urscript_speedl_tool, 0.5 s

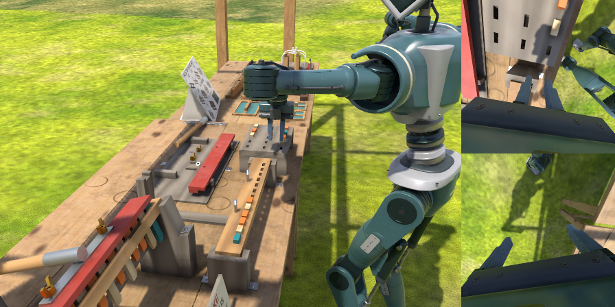R 623 436 1658, 1 100 0, -99 1 -13, 110. L 136 545 1278, -1 100 -1, 97 1 -23, 26. Base. Camera 703, -1 43 90, 100 3 0

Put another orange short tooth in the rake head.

speedl(in_tool([0.000, 0.000, 0.000, 0.00, 0.00, 0.00]), a=5) # right
rq_move(0) # right
speedl(in_tool([0.251, 0.023, 0.032, 0.00, 0.00, 0.00]), a=5) # left
rq_move(195) # left
set_base([0.000, 0.000, 0.000])
